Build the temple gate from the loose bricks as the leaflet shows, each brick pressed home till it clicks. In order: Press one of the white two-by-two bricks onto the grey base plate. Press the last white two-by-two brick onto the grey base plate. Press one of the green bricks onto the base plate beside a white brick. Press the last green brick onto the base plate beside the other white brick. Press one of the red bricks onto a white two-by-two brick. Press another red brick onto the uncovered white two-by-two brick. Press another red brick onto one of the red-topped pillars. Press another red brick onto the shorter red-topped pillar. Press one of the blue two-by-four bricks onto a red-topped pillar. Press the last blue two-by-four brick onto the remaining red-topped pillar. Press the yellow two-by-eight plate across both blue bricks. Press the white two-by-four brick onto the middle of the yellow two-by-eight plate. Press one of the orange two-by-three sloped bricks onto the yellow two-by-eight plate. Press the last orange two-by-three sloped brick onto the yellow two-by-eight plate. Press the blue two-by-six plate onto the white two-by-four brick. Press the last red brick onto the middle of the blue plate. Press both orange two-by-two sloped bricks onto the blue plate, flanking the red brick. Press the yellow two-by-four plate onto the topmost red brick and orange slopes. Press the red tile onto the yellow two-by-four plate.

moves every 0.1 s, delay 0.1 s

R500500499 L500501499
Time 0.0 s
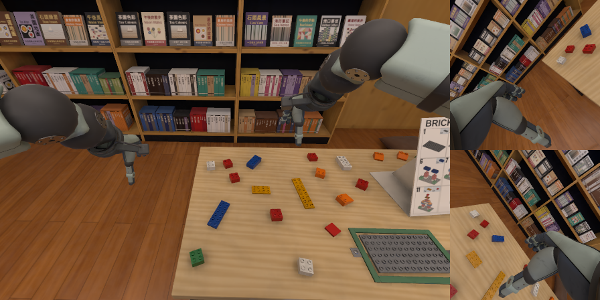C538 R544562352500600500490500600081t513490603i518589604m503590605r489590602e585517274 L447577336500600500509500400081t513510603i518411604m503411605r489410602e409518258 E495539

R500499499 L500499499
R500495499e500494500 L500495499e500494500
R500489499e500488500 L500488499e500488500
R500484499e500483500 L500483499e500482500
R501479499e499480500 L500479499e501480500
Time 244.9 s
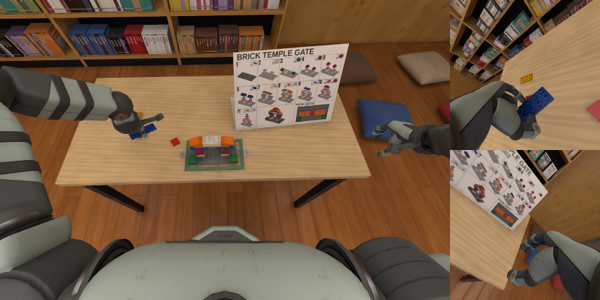C562 R611614319500600500517500599044t513511604i520567605m505568605r492534555e628573235 L425646351506600500561496421017t514482591i514442592m505462553r491464547e413542300 E500562

L549487491500514498500
L550488491500514498500
L550488491499514498500
L549487491499514498500e519491503
L549487490499514498500
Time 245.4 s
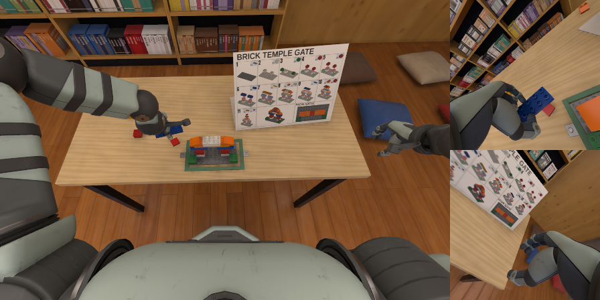C562 R611614319500600500517500599044t513511604i520567605m505568605r492534555e628573235 L455638346509600496535494407017t514481591i514442592m505462553r491464547e423535302 E500562

L549487491499514498500
L549488491499514498500
L548490491499513499500
L545498491499511499500
L539507493499507499500
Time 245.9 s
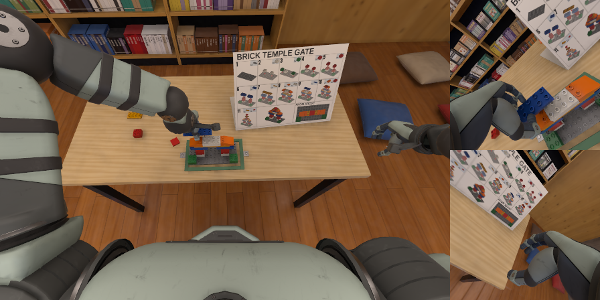C562 R611614319500600500517500599044t513511604i520567605m505568605r492534555e628573235 L481631341510599492511491401017t514481591i514442592m505462553r491464547e436530304 E500562

L523515495500504499500
L509517498
L501512499
hold
hold
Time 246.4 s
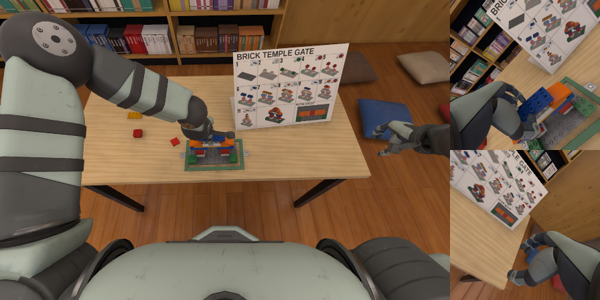C562 R611614319500600500517500599044t513511604i520567605m505568605r492534555e628573235 L490637339510599491505491401017t514481591i514442592m505462553r491464547e445535307 E500562

hold
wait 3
L498505498504500495500
L498508497508501490500e479512503
L498508498506500492500e484512503
L500505499e495507502
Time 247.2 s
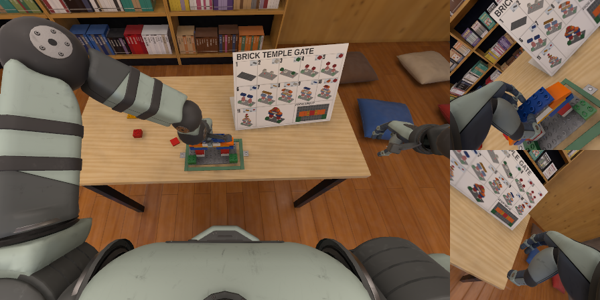C562 R611614319499600500517500599044t513511604i520567605m505568605r492534555e628573235 L490639339517598497504496400017t514481591i514442592m505462553r491464547e441537307 E500562

L500503501
L498502502
L496501500
L495501497
L498501495
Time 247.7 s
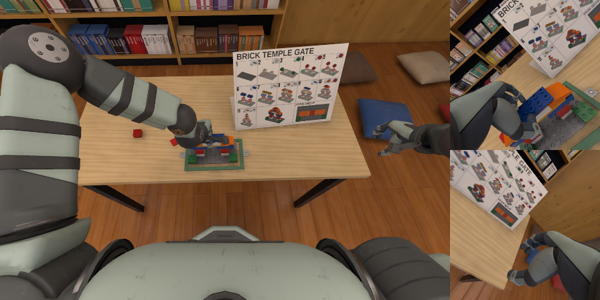C562 R611614319500600500517500599044t513511604i520567605m505568605r492534555e628573235 L490640340520598499505498400017t514481591i514442592m505462553r491464547e439539308 E500562

L501502495
L502502498
L502502501
L500501502
L498501502
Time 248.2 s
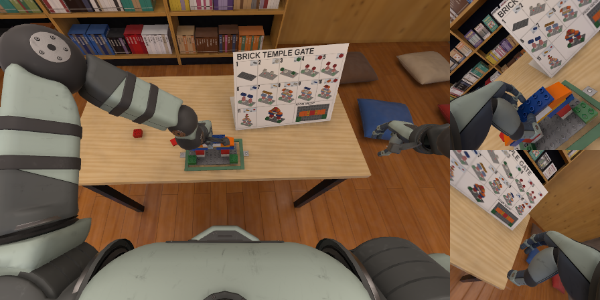C562 R611614319500600500517500599044t513511604i520567605m505568605r492534555e628573235 L490640339520598499505498400017t514481591i514442592m505462553r491464547e440539308 E500562

L497502500
L497502498
L498503497
L499504498
hold
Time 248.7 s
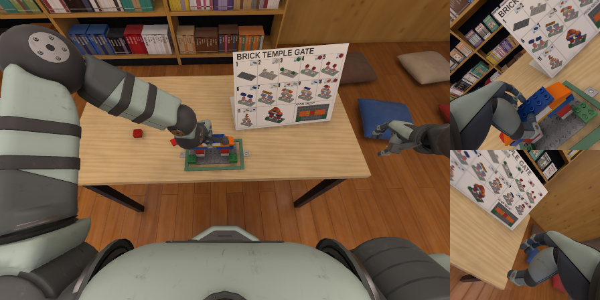C562 R611614319500600500517500599044t513511604i520567605m505568605r492534555e628573235 L490640340520598499505498400017t514481591i514442592m505462553r491464547e439539308 E500562

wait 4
L499503498t499498499i500503500
L499502498t499500500i500501500
Lt500501500i500499500
L499501498
Lt500502500i500498500
L500499499t500502500
L500495497t499505500i499494500
L500492495500501501500t498507500i499492499m500501504r500501504
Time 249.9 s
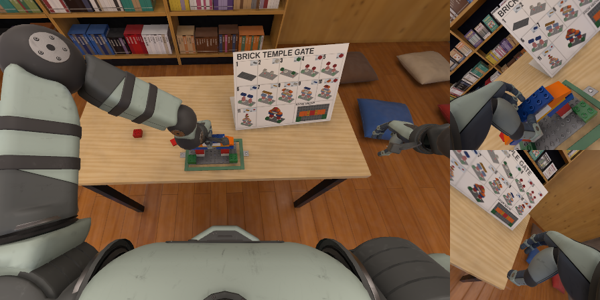C562 R611614319500600500517500599044t513511604i520567605m505568605r492534555e628573235 L490640339520598499505498400019t514483590i514439592m505462553r491464547e439539308 E500562

L500492493500501504500t498505500i499494500m500502506r500502505
L501494491500501507500t500503500m500501507r500502506
L501497490501501508500m500500505r500501504
L501499490501501509500m500499504r500500503
L501501490501501509500r500500502
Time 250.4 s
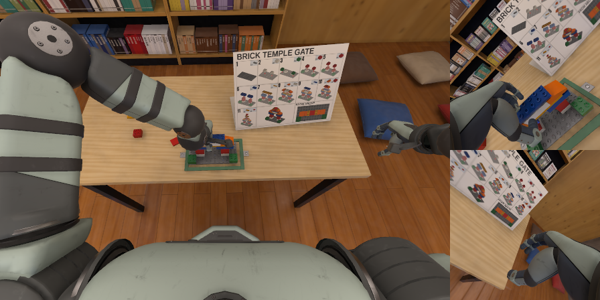C562 R611614319500600500517500599044t513511604i520567605m505568605r492534555e628573235 L490637336512599499503498400029t513489591i513432592m505464560r492466553e445534307 E500562

L501503491501501509500
L500505494
L499508497500500502500
L498511498
L499513498
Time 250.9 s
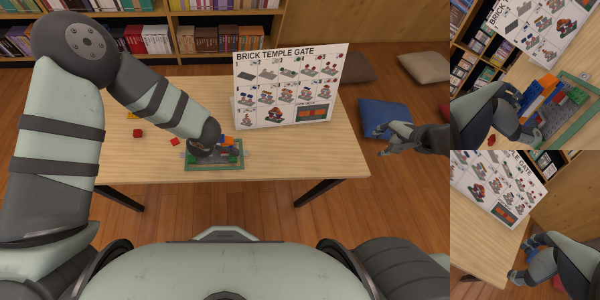C562 R611614319500600500517500599044t513511604i520567605m505568605r492534555e628573235 L490638332500600500502500400029t513489591i513432592m505463562r492466555e455535306 E500562

L500514498
L500516497
L500516496
L500516495i499498505
L500515495i499497506
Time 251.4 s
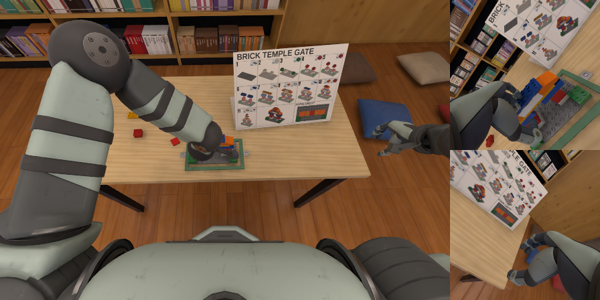C561 R611614319500600500517500599044t513511604i520567605m505568605r492534555e628573236 L490641333500600503503503400028t513489591i514434587m505463562r492466555e457538308 E500562

L500513495i499497507
L500505495i499497508
L500496495i499496508
L500494496
L499494498
